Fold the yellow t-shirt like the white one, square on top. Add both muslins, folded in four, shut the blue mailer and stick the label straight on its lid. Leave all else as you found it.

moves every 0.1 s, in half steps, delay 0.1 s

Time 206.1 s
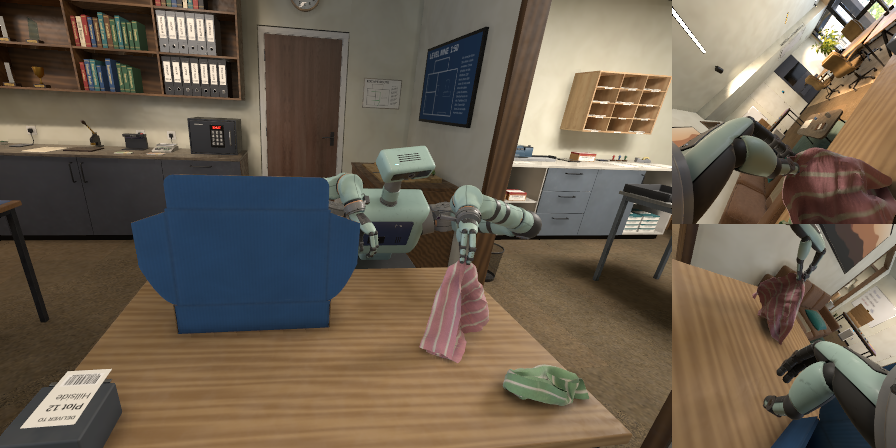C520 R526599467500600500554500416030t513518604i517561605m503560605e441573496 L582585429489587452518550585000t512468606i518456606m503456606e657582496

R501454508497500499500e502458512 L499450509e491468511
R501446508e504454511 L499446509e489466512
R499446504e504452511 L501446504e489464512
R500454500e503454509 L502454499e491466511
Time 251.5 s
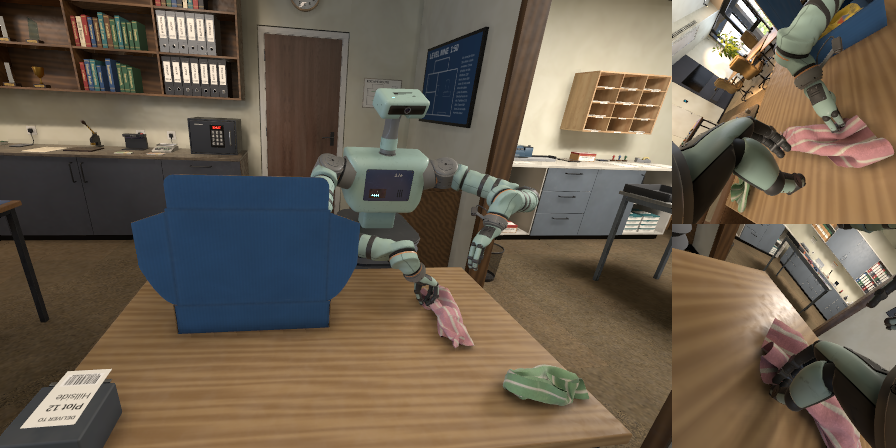C520 R574638461502600500597498525001t513532603i518545604m504547604e488591490 L606603460500600500567500574033t512484605i518439605m503438605e671570529

Rt502518492i499488495m500494498
hold
R498504501i499488495
Rt502517493i499487495m500497499
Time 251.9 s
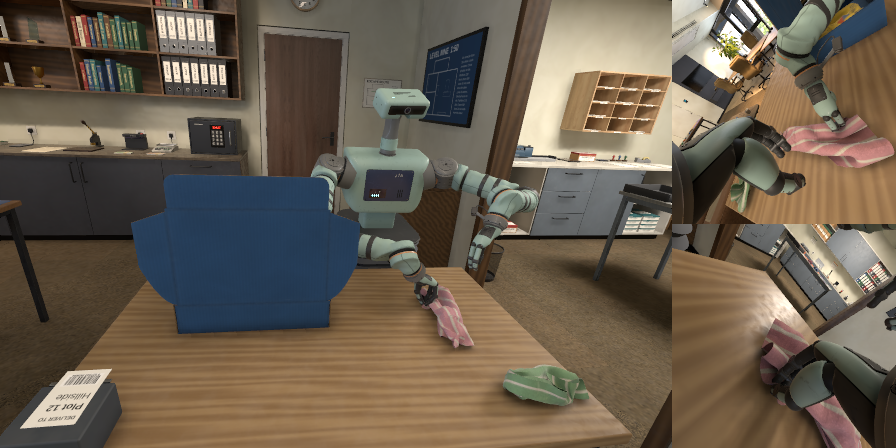C520 R574638462502600500597498525000t513534602i518543604m504542603e488591490 L606603460500600500567500574033t512484605i518439605m503438605e672570529

Rt502518492
Rm500497499 L498498501
Rt503519492i502486494m501497499
hold
Rt503520491m501497498
Rm500496498
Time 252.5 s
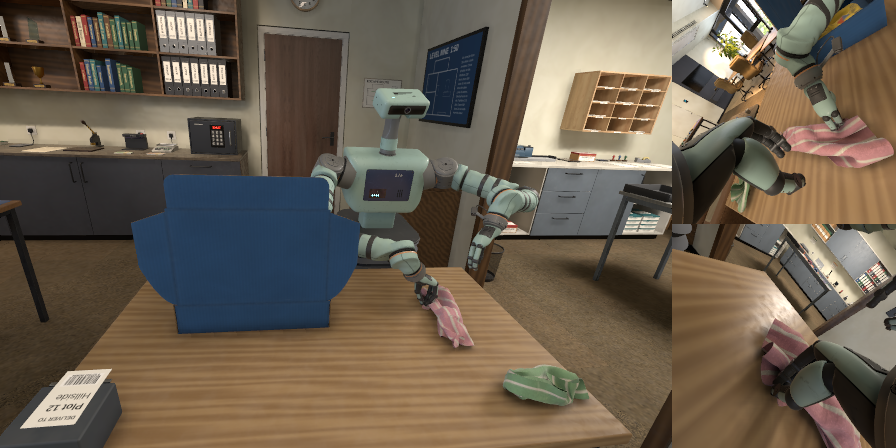C520 R574638462502600500597498525000t513534603i515543604m504541603e488591490 L606603460500600500567500574033t512484605i518439605m503438605e671570529

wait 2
Ri501485494
R498496501
R494494500t503521491i501485493m501496498
R490486501500502500500m501496498
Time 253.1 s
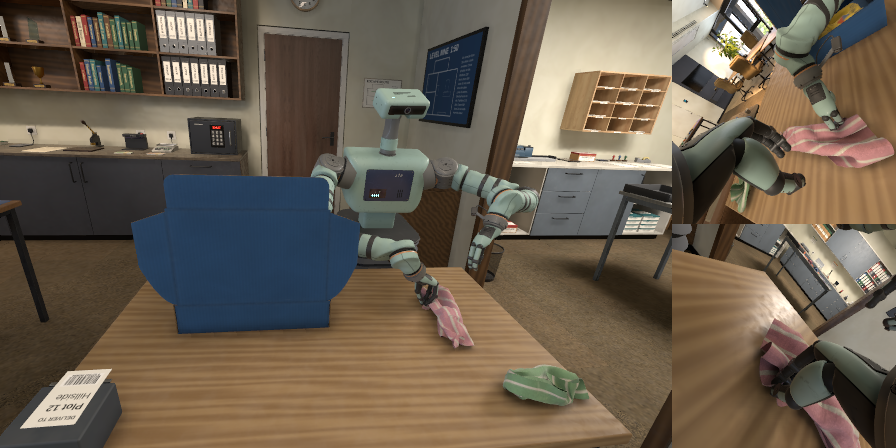C520 R574637461502600500597498525000t513534603i517542605m503540603e488591490 L606603460500600500567500574033t512484605i518439605m503438605e671570529

R488474502500504500500
R487466500500504500500t503521490i499484492
R487466500500506500500m500497499
R487466498502506499500
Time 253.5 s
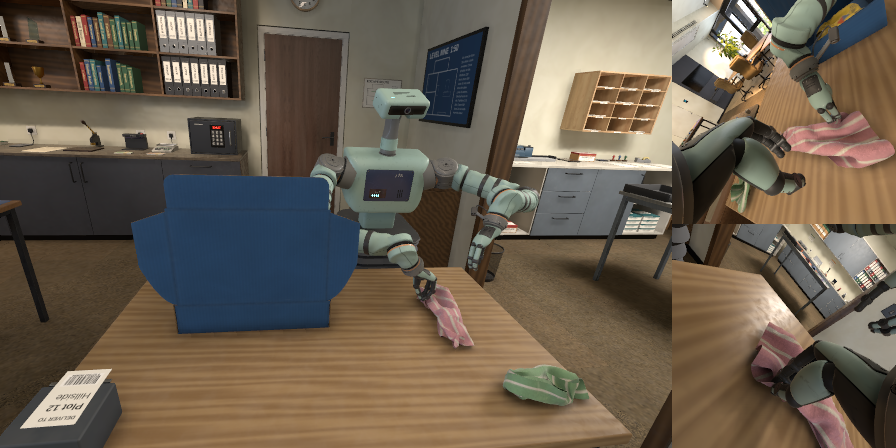C520 R571632461502600500597498522000t513536603i518543605m504538602e485589489 L606603460500600500567500574033t512484605i518439605m503438605e672570529

R487466498501506497500
R489470499499508498500
R492476501
R492484501502504499500
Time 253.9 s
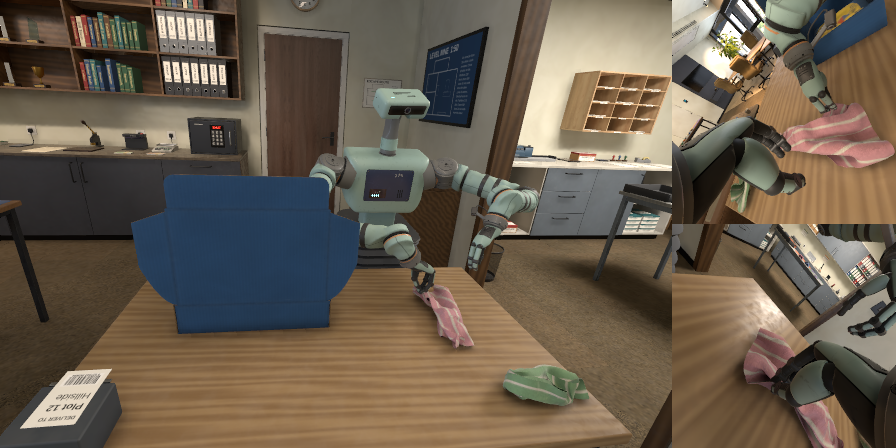C520 R569626460503600500598497517000t513536603i519543605m504537602e481585488 L606603460500600500567500574033t512484605i518439605m503438605e672570529

hold
R499496503500500500500
hold
R499498503
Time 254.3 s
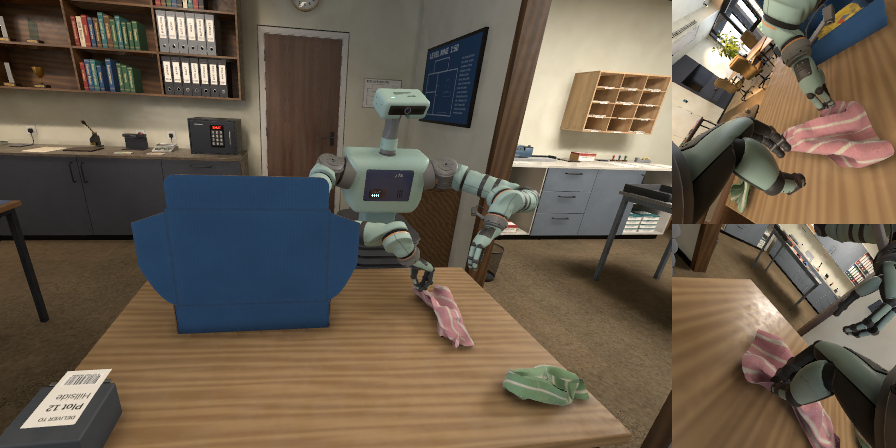C520 R569625460503600501599497516000t513536603i519543605m504537602e480584488 L606603460500600500567500574033t512484605i518439605m503438605e672570529

hold
hold
R499498503
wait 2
R496484501499504498500
R492468501501506496500
R485452501500510494500
